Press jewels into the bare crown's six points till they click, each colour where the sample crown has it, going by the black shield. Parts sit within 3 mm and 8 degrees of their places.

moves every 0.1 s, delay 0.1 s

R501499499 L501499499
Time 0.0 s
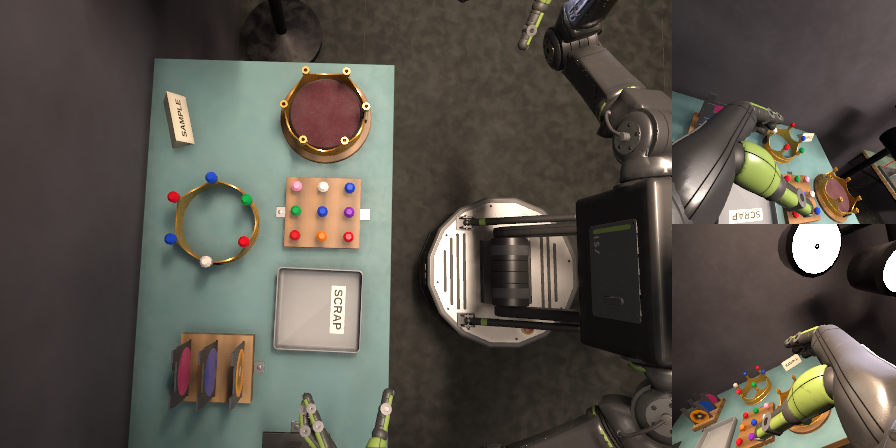C585 R564681343441531426419475554096t515488623i521606624m504606625r487607622l472604602e625747363 L507684199494529595600501506096t515512623i521394624m504394625r487393622l472396602e574736151

Rm500498500
Ri498500500m500481499r500489501l500498501
Ri496500500m500456485r500458494l502476507
Ri495500500m502444462r502436467l506446496
Rm502457456r503448447l507438468
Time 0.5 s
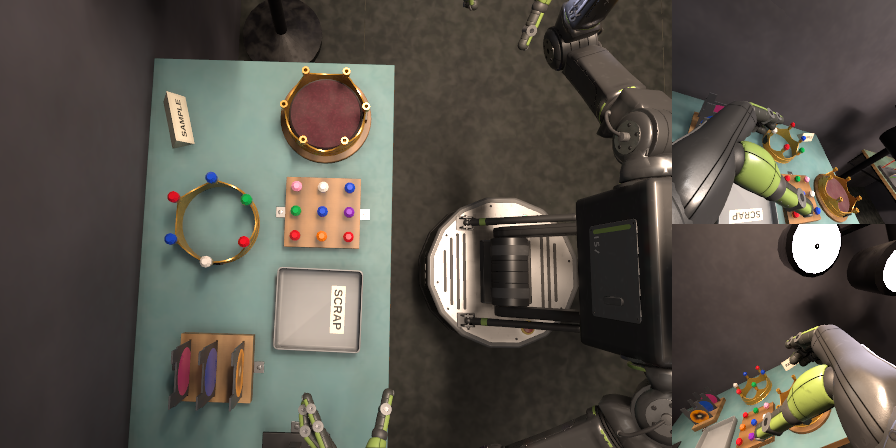C585 R564681343441531426419475554081t515488623i518606624m504563611r488565615l474579609e625747363 L507684199494529595600501506096t515512623i521394624m504394625r487393622l472396602e574736151

Ri498500500m502481468r502476454l504461454
Rm501495486r501496475l502487462
Rm500499493r500500493l500501483
Rt500501500i499499500m500500495r500500496l501500495
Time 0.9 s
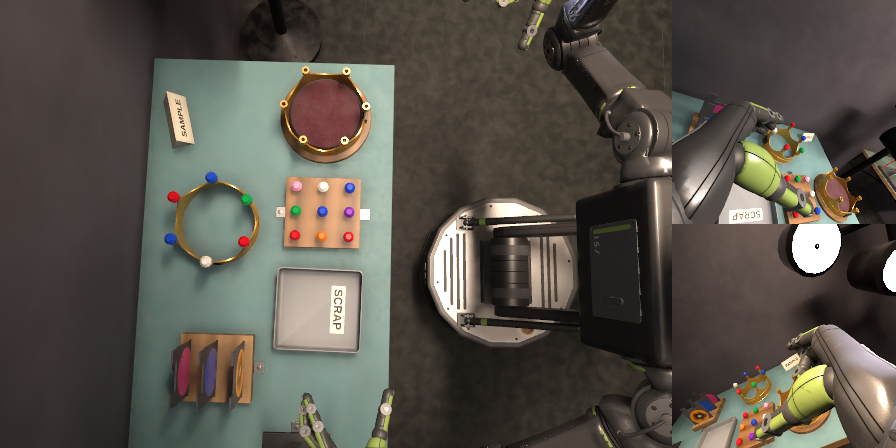C585 R564681343441531426419475554072t515488623i516605624m506543578r490540568l478539562e625747363 L507684199494529595600501506096t515512623i521394624m504394625r487393622l472396602e574736151

R498500498t500511501i499489501l501500498
R494503496501501499500t500512501r500500499
R485510492502501496500t500515501i500485501l500500499
R476516487503502494500t500513500i500487500
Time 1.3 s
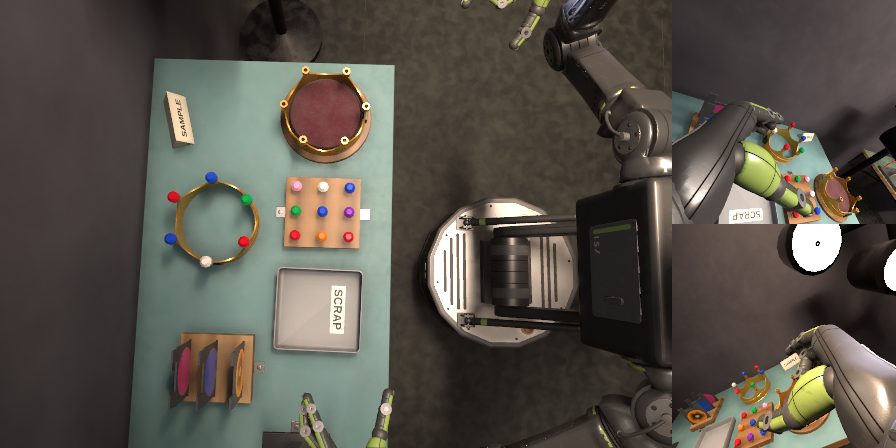C585 R561683341441534427419476554054t515500624i515593625m506544574r490540566l479539560e625748363 L507684199494529595600501506096t515512623i521394624m504394625r487393622l472396602e574736151

R469521483504503493500t500513500i500487500
R465524480505503492500t500513500i500488500
R464527478505503492500t500512500i500488500
R464528476505504492500t500504500i501495500
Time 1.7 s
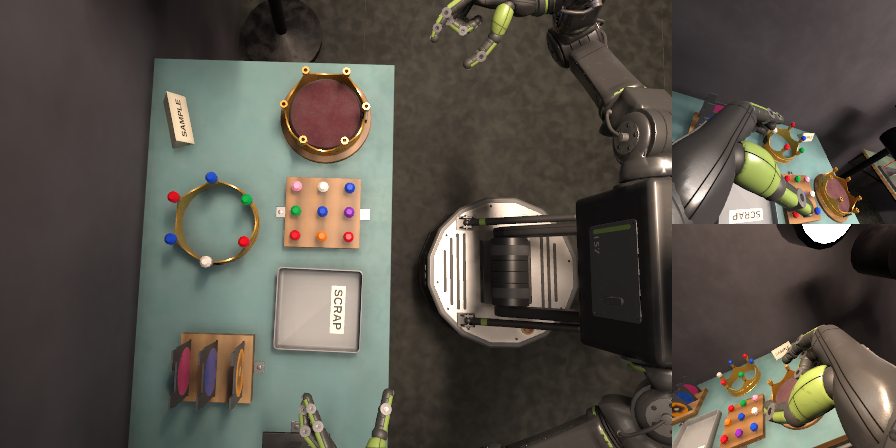C585 R543696332443547432419483556027t515517624i515575625m506544574r490540566l479539560e626745365 L507684199494529595600501506096t515512623i521394624m504394625r487393622l472396602e574736151

R466529474505504491500t501520496i502480496m500500498r500501498l500501498
R469528472505504491500t500502500i500498500m501500500r500501500l501500500
R471529471506504490500t500501500m500500501e480474510
R474528471506505490500m500500501r500500501l500500501e465486499
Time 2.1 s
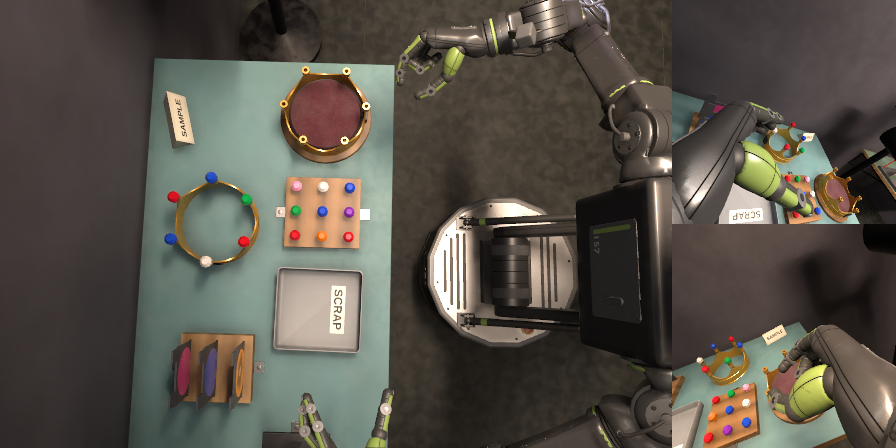C585 R531708322448559439420490559018t515523624i516569625m507543574r490541566l479539559e622735370 L507684199494529595600501506096t515512623i521394624m504394625r487393622l472396602e574736151

R477528469507506490500e455496489
R479529466507506489500e451500482
R482528465507506489500e452501478
R487527467506505490500
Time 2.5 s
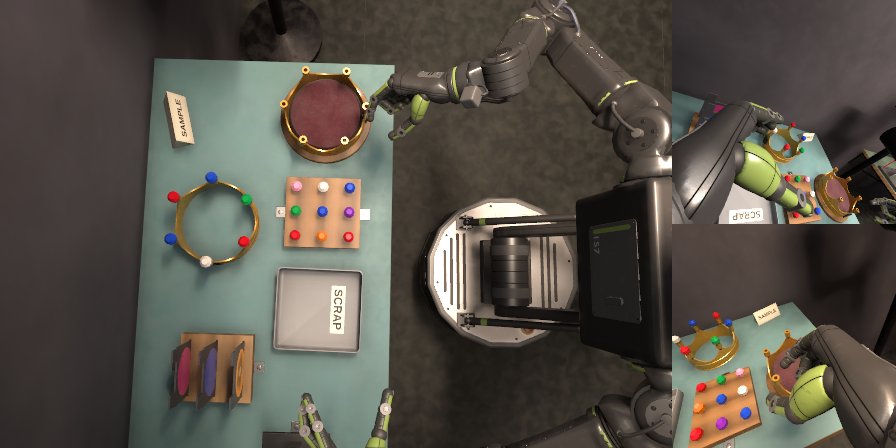C585 R521722308454573450424497565022t515521624i515572625m506544574r490541566l478539560e602734363 L507684198494529595600501506096t515512623i521394624m504394625r487393622l472396602e574736151

R492521473505504492500
R496514481504503494500
R499507489
hold
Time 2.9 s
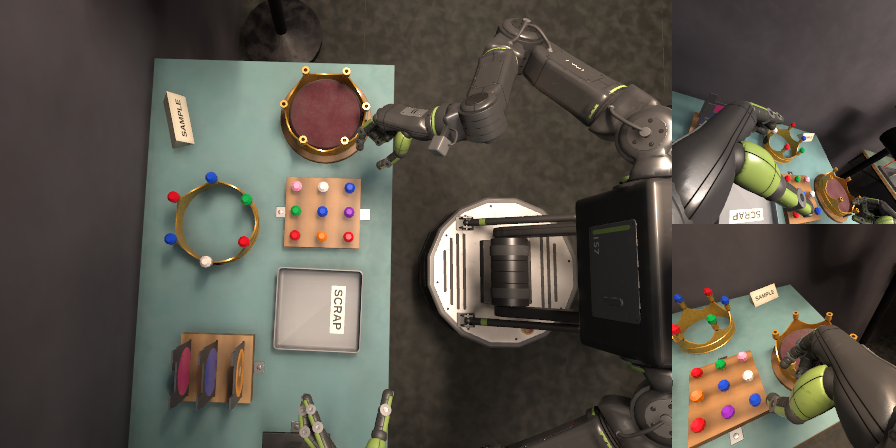C585 R518730299459580456427500568022t515521624i515572625m506544574r490541566l478539560e591736356 L507684198494529595600501506096t515512623i521394624m504394625r487393622l472396602e574736151

hold
hold
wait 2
R502498500
hold
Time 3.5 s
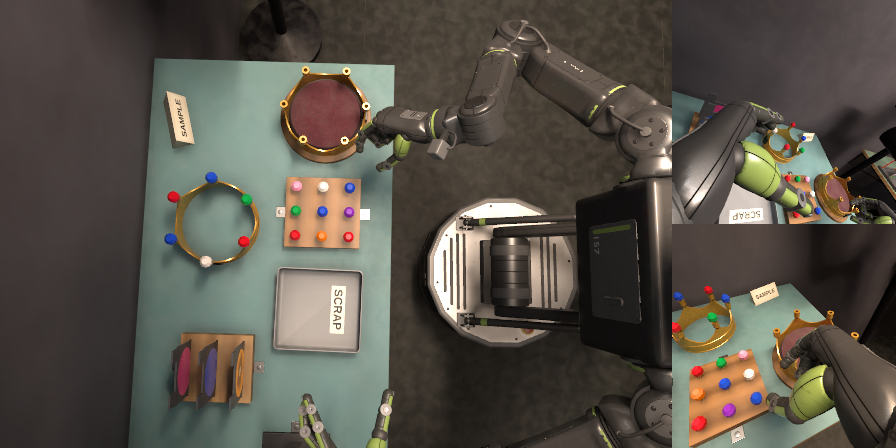C585 R519729299459580456427500568022t515521624i515572625m506544574r490541566l478539560e591736356 L507684198494529595600501506096t515512623i521394624m504394625r487393622l472396602e574736151

hold
hold
R499504498
R496511494
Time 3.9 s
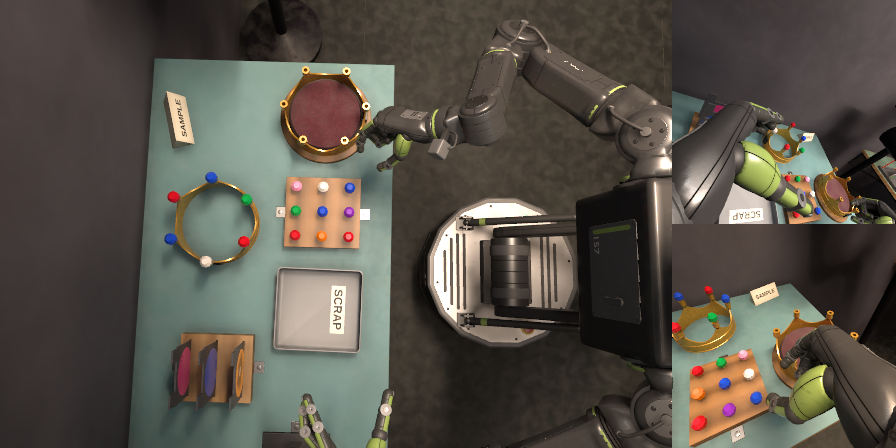C585 R518730299459580456427500568022t515521624i515572625m506544574r490541566l478539560e591736355 L507684198494529595600501506096t515512623i521394624m504394625r487393622l472396602e574736151

R492521490
R489528487
R488531485
R488532484
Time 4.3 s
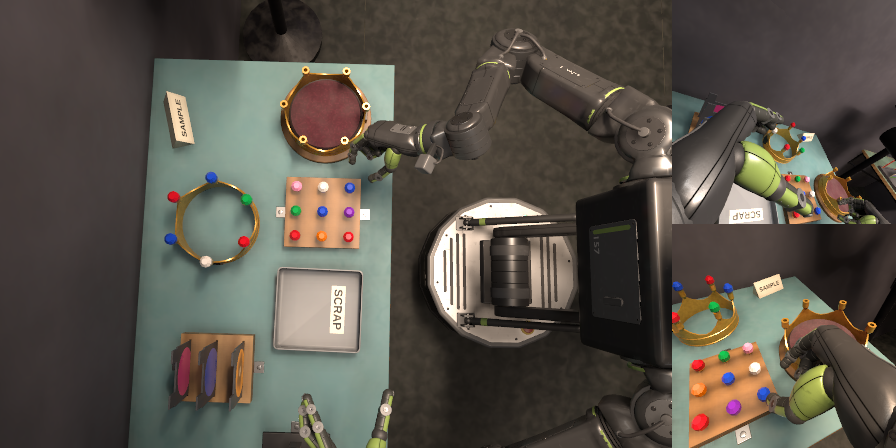C585 R514742294459580456427500568022t515521624i515572625m506544574r490541566l478539560e592741352 L507684198494529595600501506096t515512623i521394624m504394625r487393622l472396602e574736151

R489531486500500500500
R491529489
R495523494e504513493
R500515498
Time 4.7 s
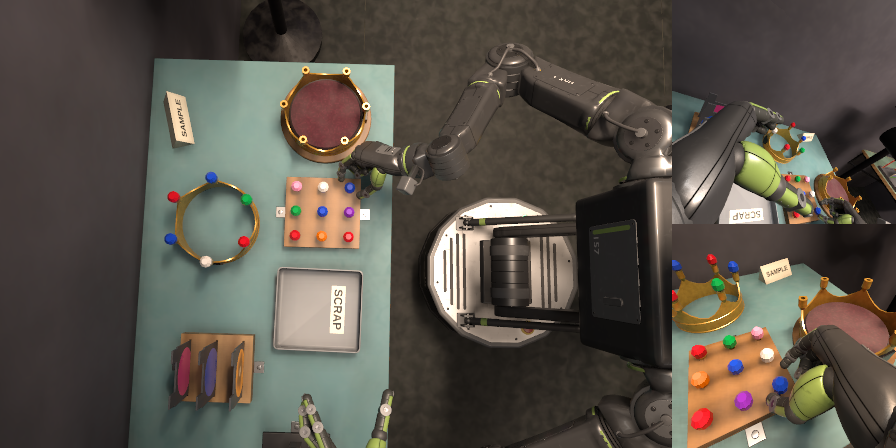C585 R510755289459580456427500568022t515521624i515572625m506544574r490541566l478539560e592747348 L507684198494529595600501506096t515512623i521394624m504394625r487393622l472396602e574736151

R501506500
hold
R501499501
hold
Rt500505500i500495500
hold
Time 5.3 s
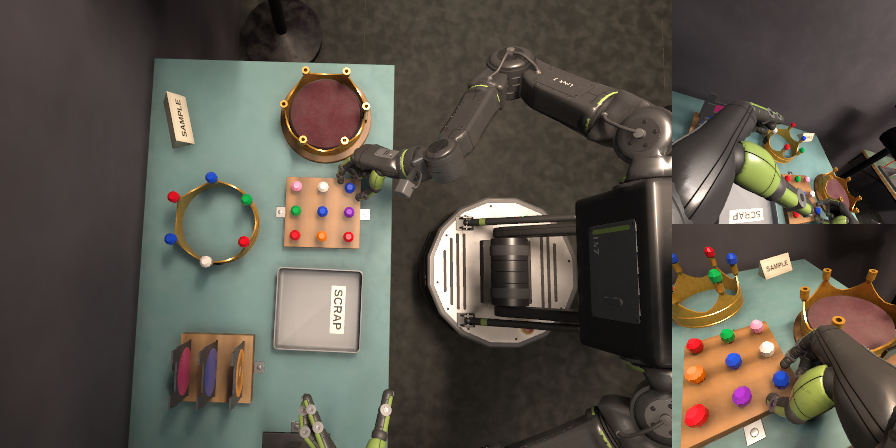C585 R510757289459580456427500568022t515521624i515572625m506544574r490541566l478539560e593748348 L507684198494529595600501506096t515512623i521394624m504394625r487393622l472396602e574736151

Ri500495500
Rt500504500i500495500
Ri500495500
Rt500503500i500495500
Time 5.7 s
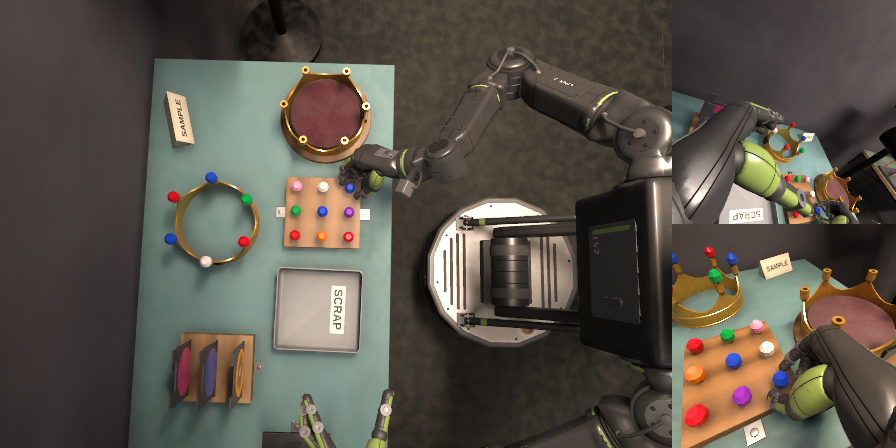C585 R510756289459580456427500568012t515528624i515565626m506543574r490541566l478539560e593748348 L507684198494529595600501506096t515512623i521394624m504394625r487393622l472396602e574736151

Rt500503500i500495500
Rt500503500i500499500
Rt500502500i501496499
Rt500508498i501489497m500500498r500500498l501500498
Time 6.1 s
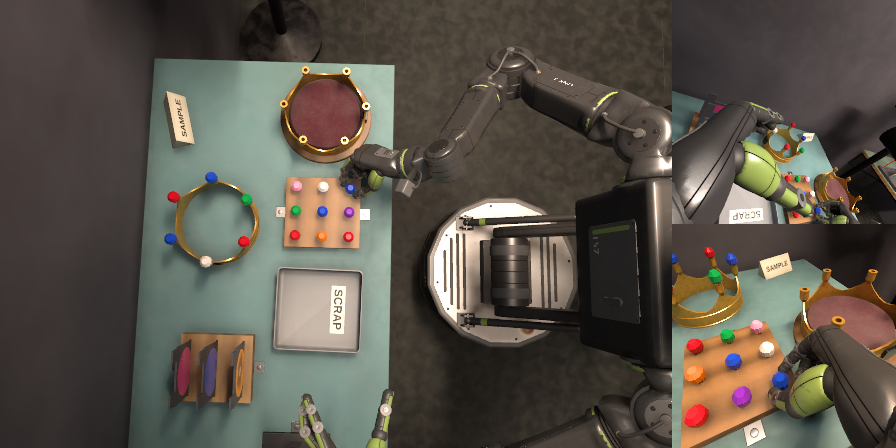C585 R510756289459580456427500568010t515529624i515564626m506543574r490541566l478539560e593748348 L507684198494529595600501506096t515512623i521394624m504394625r487393622l472396602e574736151

Rt501514496i503483495m500500497r500500497
Rt501516495i502483494m500500497l501500497
R501498500t502517495i503482494m500500497r500500497
R501492500m500500497r500500497l501500498
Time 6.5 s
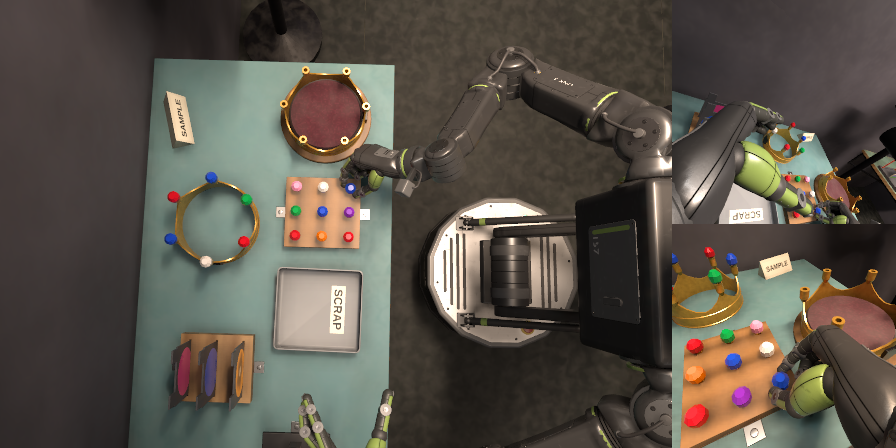C585 R510756289459580456427500568008t515530624i515562625m506544571r490540563l479539557e593748348 L507684198494529595600501506096t515512623i521394624m504394625r487393622l472396602e574736151

R501484500m500500497l501500498
R501471501m500500497r500500497l500500498
R501459503
R502452509m500500497r500501497l500500498
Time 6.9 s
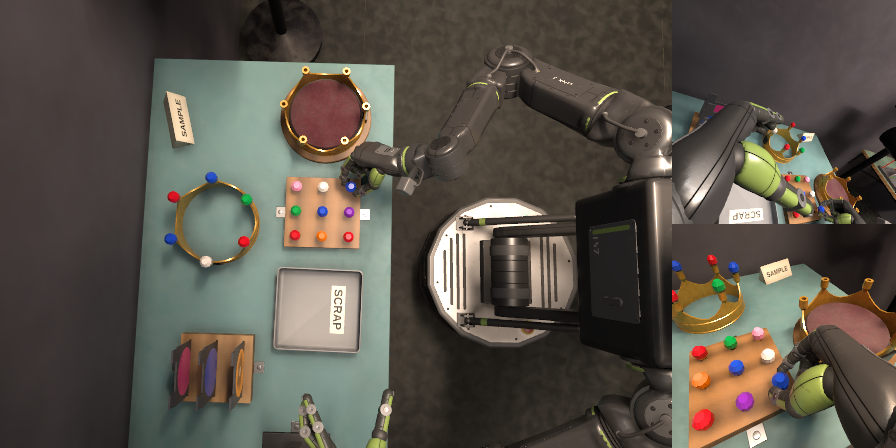C585 R510747290459580456427500568008t515530624i516561626m506544568r490540560l479540555e588743348 L507684198494529595600501506096t515512623i521394624m504394625r487393622l472396602e574736151

R503452517e489469513
R504462531m500500497r500501498l500501498e504470524
R505474544e518478529
R505488548m500501498r499501498e528487529
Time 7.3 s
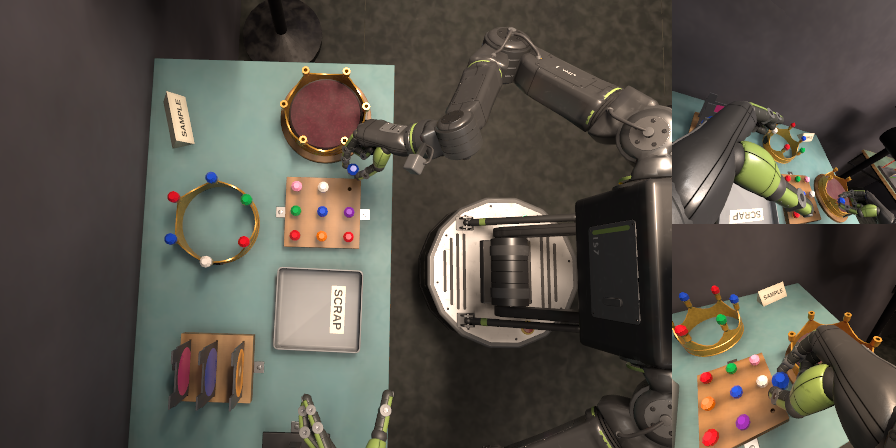C585 R511730299459580456427500568008t515530624i516561626m507544565r490541558l479540553e590732357 L507684198494529595600501506096t515512623i521394624m504394625r487393622l472396602e574736151

R505497545e531491526
R504501532m500501499l500501499
R502503519
R501501508
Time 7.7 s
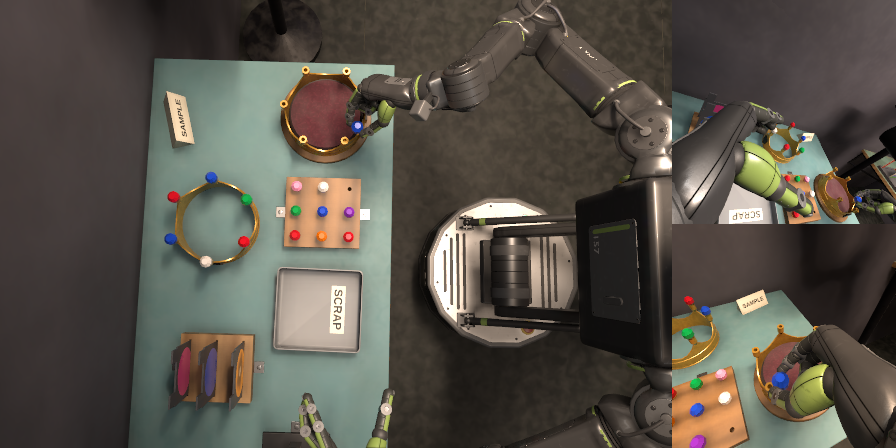C585 R512728316459580456426500568009t515530624i516561626m507545563r490542556l478541552e600729365 L507684199494529595600501506096t515512623i521394624m504394625r487393622l472396602e574736151

hold
hold
hold
hold
hold
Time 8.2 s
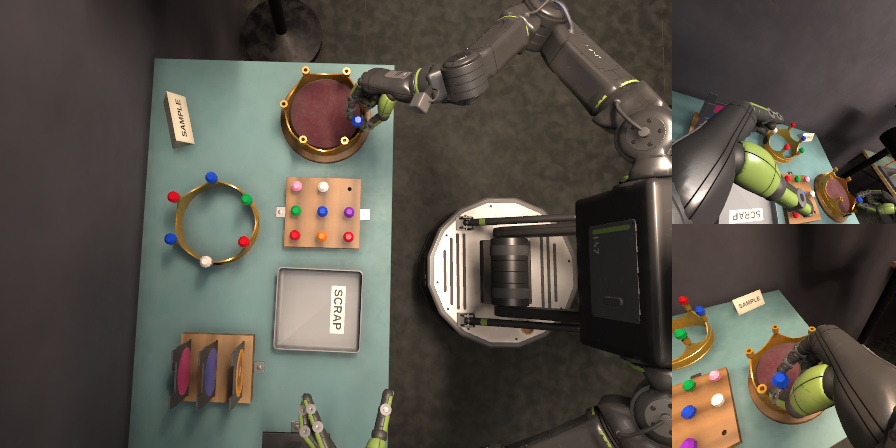C585 R512729317459580456427500568009t515530624i516561626m507545563r490542556l478541551e601729366 L507684198494529595600501506096t515512623i521394624m504394625r487393622l472396602e574736151

R497500495
R493500490
R489502486
R487505485
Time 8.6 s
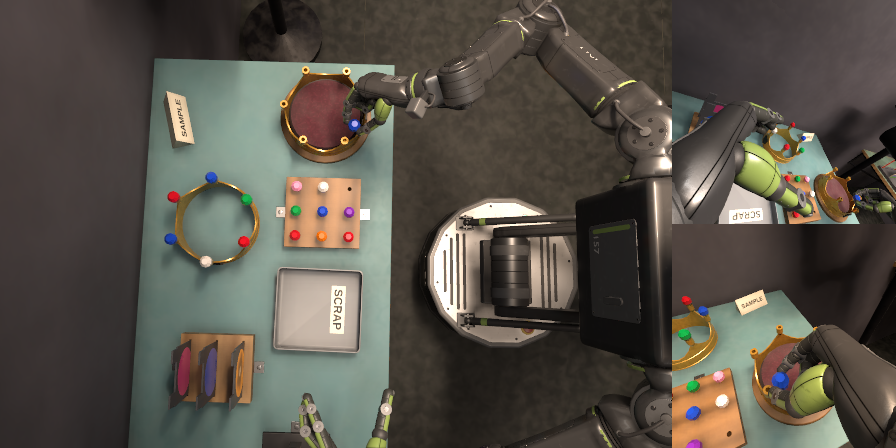C585 R508730313459580456426500568009t515530624i516561626m507545563r490542556l478541551e597730363 L507684198494529595600501506096t515512623i521394624m504394625r487393622l472396602e574736151

R492507489
R497509496t503518494i502483494r500501500
R501509500
R502508501
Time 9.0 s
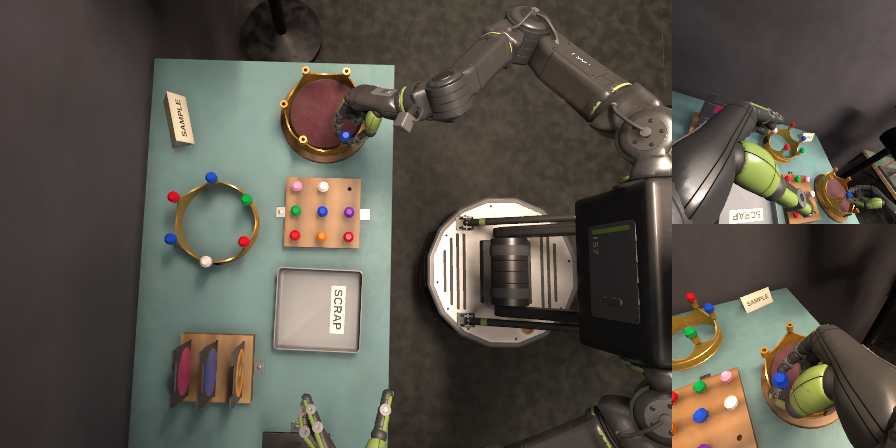C585 R507734311459580456427500568009t516530624i515562626m507545563r490543556l478542551e595733360 L507684198494529595600501506096t515512623i521394624m504394625r487393622l472396602e574736151

R501507500
R501506499t501517495
R501503499
hold
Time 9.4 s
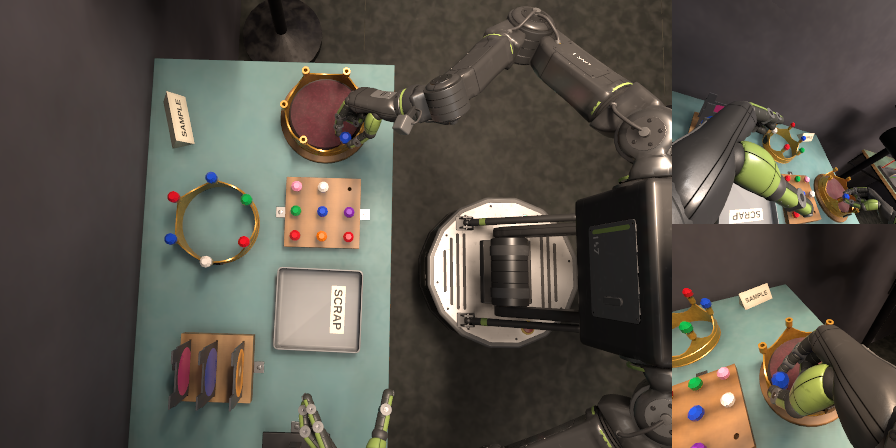C585 R507736311459580456427500568008t517530624i515562626m507545563r490543556l478542551e596733361 L507684198494529595600501506096t515512623i521394624m504394625r487393622l472396602e574736151

R501499500
hold
Rt500513496i502487496
R501500500t500504499i501496499
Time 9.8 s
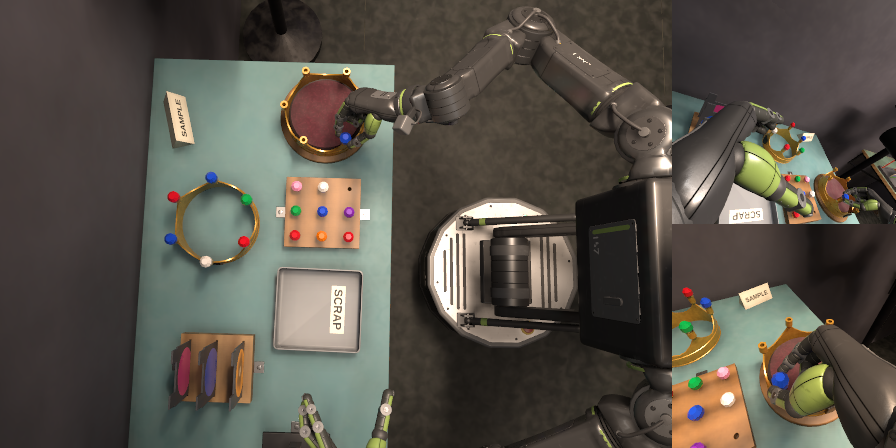C585 R507736311459580456427500568009t517530624i515562626m507545563r490543556l478542551e596733361 L507684198494529595600501506096t515512623i521394624m504394625r487393622l472396602e574736151

Rt500499500i500501500
R501500500t500497500i499503500
Rt500495500i499505500
R501495500t500493500i500508499m500498503r500499502l500499501
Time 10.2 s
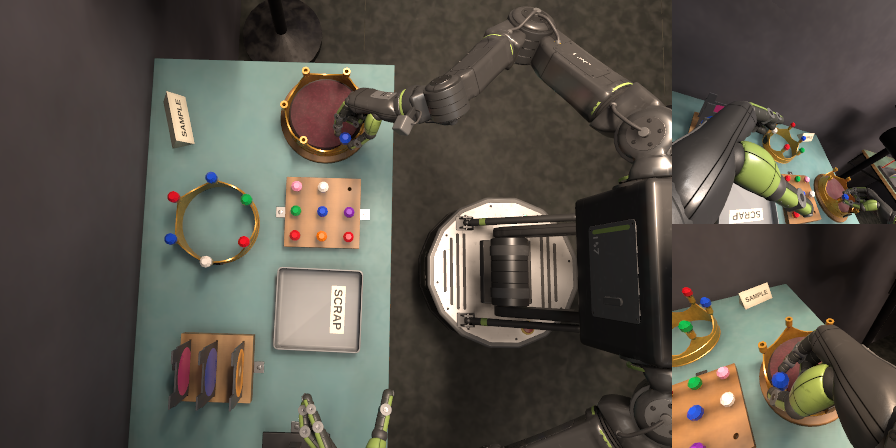C585 R507737311459580456427500568013t516527624i515565626m507545563r490543556l478542551e597734361 L507684198494529595600501506096t515512623i521394624m504394625r487393622l472396602e574736151

R501489500t499497500i500506499m500498505r500498506l501498505
R502486499i500503500m500499508r500499504l500499504
R503487499t499501500r500499503l500499503
R502492500m500501506r500500502l500500502
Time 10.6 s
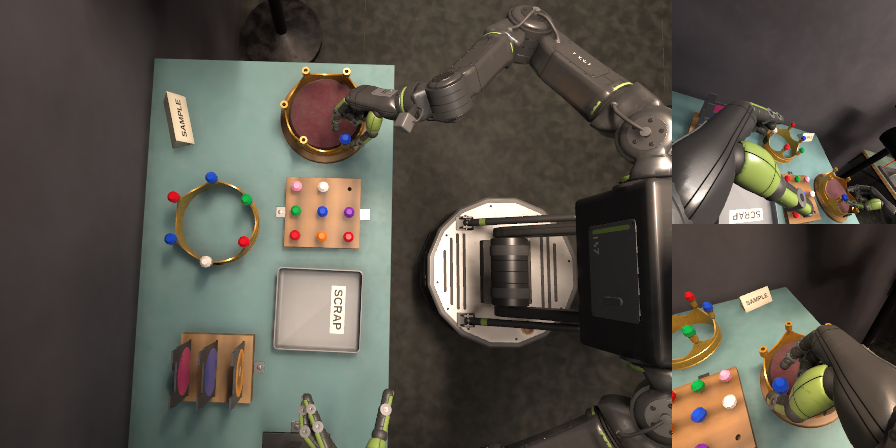C585 R507732311459580456427500568019t516524624i515571626m507543571r490541561l478540556e595732361 L507684198494529595600501506096t515512623i521394624m504394625r487393622l472396602e574736151

Ri500499500m500500502
Rm500500502r500500502l501500502
R501499500m500500502r500500502
Rt499505500i500494500r500499503l501499503
hold
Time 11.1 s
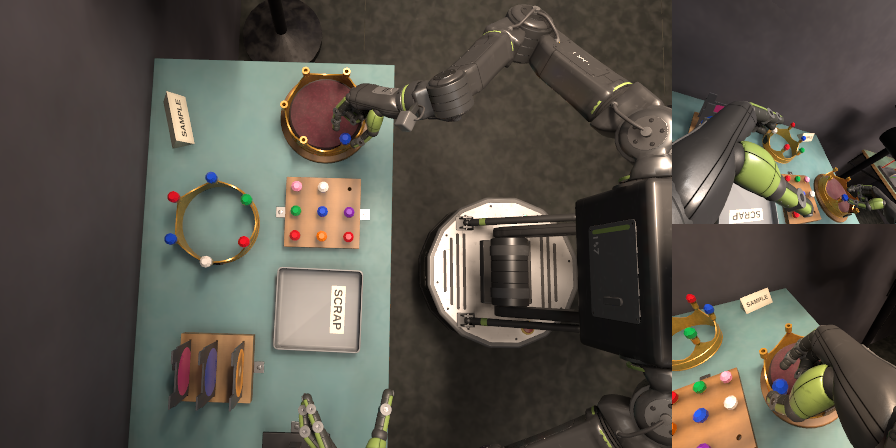C585 R507732311459580456427500568015t515526624i515568626m507543574r490540565l479539559e595732361 L507684198494529595600501506096t515512623i521394624m504394625r487393622l472396602e574736151

Ri500494500
Rt500504500i500494500r500500501
Rt501504500i501494500
Rt500504500i501494500
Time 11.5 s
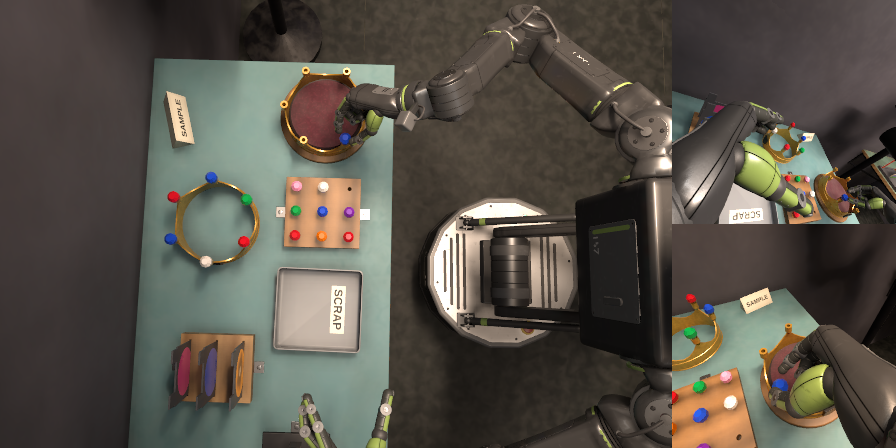C585 R507732311459580456427500568007t515530624i515561626m507543574r490540566l479539560e595732361 L507684198494529595600501506096t515512623i521394624m504394625r487393622l472396602e574736151

Rt500504500i501494500
Rt500504500i501494500
Rt500504500i501494500
Rt500504500i501494499
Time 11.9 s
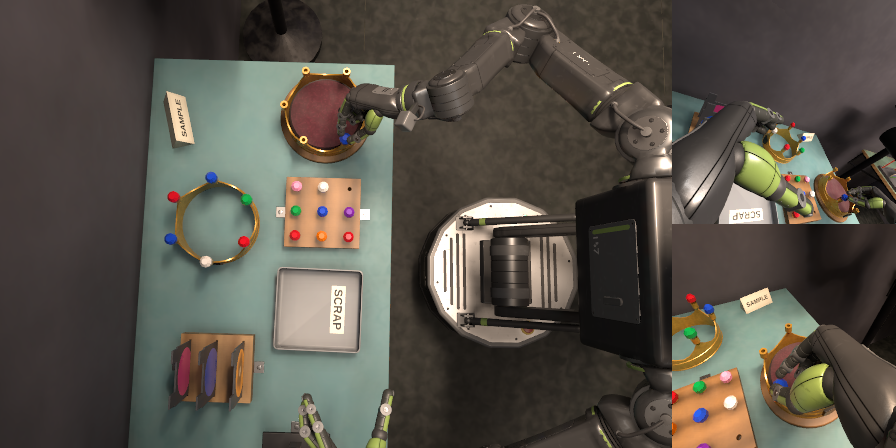C585 R507732311459580456427500568000t515535624i517555626m507543574r490540566l479539560e595732361 L507684198494529595600501506096t515512623i521394624m504394625r487393622l472396602e574736151

Rt500504500i500496499
Rt500504500
Rt500505500
R501501500t500505500
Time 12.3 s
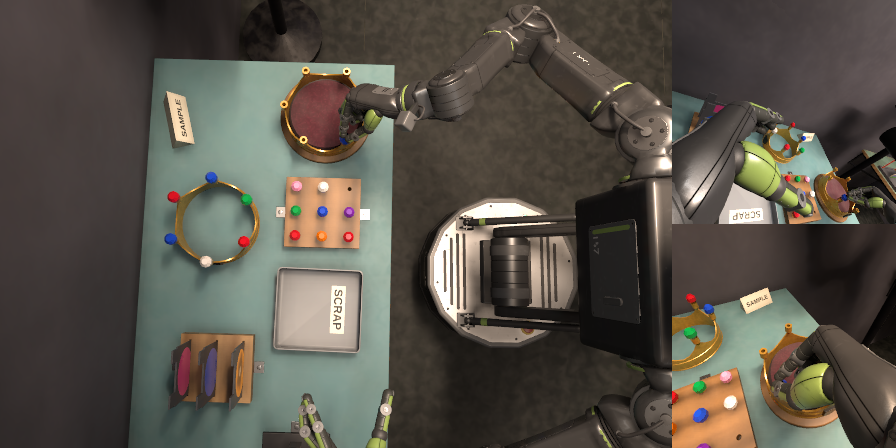C585 R507732311459580456427500568000t515539625i517552626m507543574r490540566l479539560e595732361 L507684198494529595600501506096t515512623i521394624m504394625r487393622l472396602e574736151

R501504500t500503499i500497499
R501507499t500505498i501494498m500500498r500500498l500501498
R501509499m500500497r500500497l501500497
R501513499t500508497i501491497
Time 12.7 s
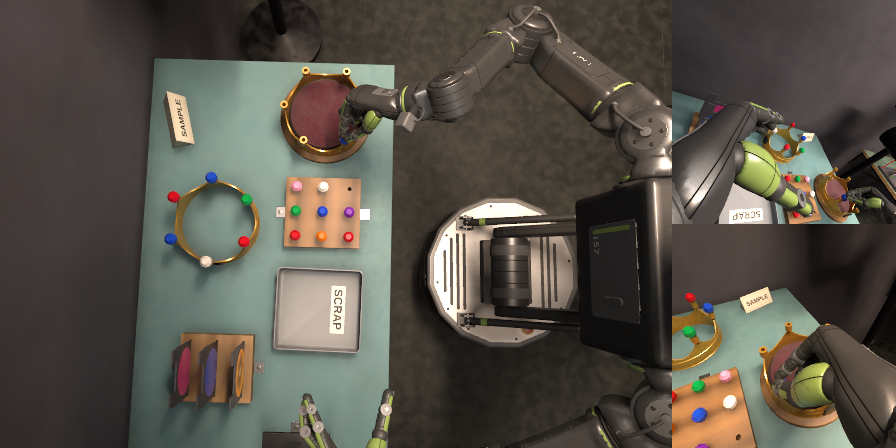C585 R507733311458579456427499568000t516540624i517552626m507544573r490540564l479539558e596732361 L507684198494529595600501506096t515512623i521394624m504394625r487393622l472396602e574736151

R501517500m500500497r500501498l500500498
R501517499m500500497r500501498
R500516499l500501499
R500505499
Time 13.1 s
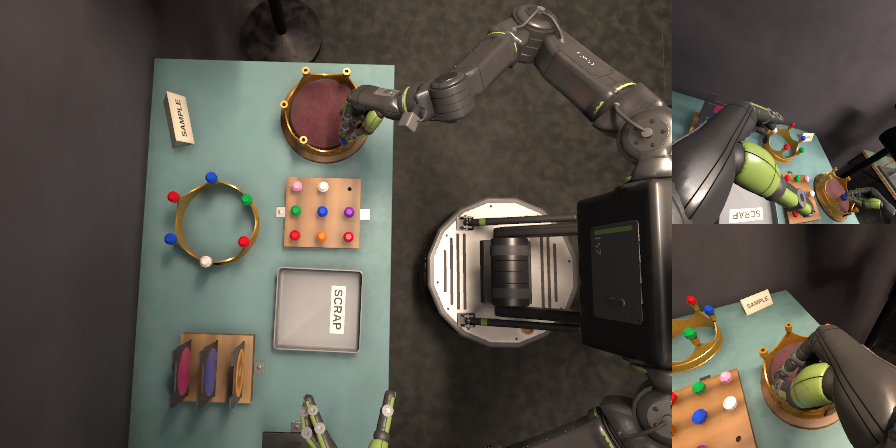C585 R507734311457578456427498568000t516540624i516552626m507544569r490541562l479539556e597733361 L508684198494529595600501506096t515512623i521394624m504394625r487393622l472396602e574736151

R500493499e491498495
R501491499
Rl500500499
Rt501509498i502491497m500500499r500500499
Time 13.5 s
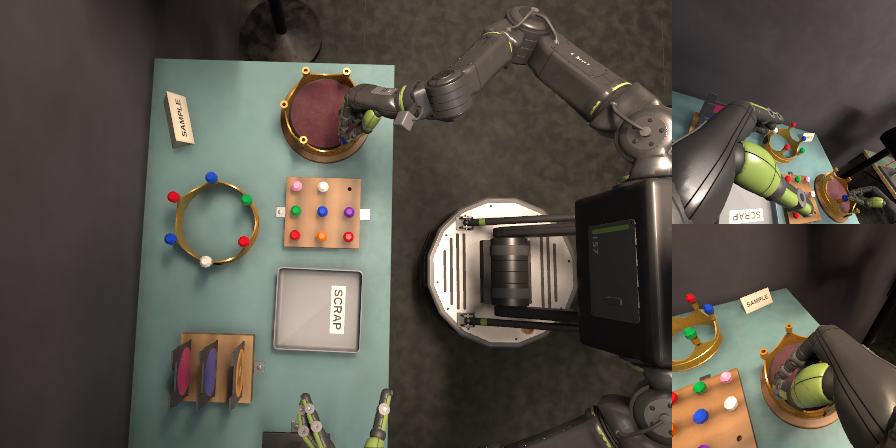C585 R507732311459580456426500568000t515540624i517551625m507544569r490541562l479540556e595732360 L507684198494529595600501506096t515512623i521394624m504394625r487393622l472396602e574736151

Rt501510497i502489496r500500498l500501498
Rt501511496i502488495m500500498r500501498
R500499500t501512495i502487495m500501498r500501498
Rt501514495i502486495m500501498r500501498l500500499
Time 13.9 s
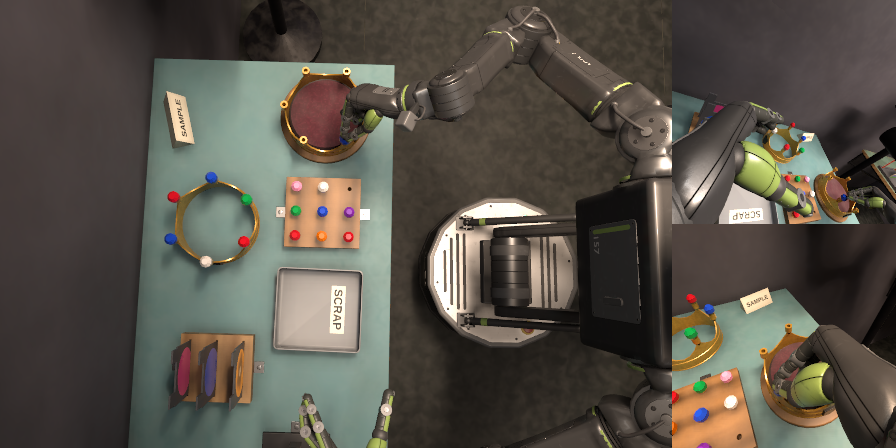C585 R507732311459580456427500568000t515540624i517550625m507544567r490542560l478541554e595732360 L507684198494529595600501506096t515512623i521394624m504394625r487393622l472396602e574736151

R500499500t501511496i502489496m500500497r500501497l500501498
Rt501503499i501496499m500500497
Rt500502499i500501500m500500501r500500501l501500501
Rt500503499i501500500m500500504r500499504l501499503
Rt500505498m500499505l501498504
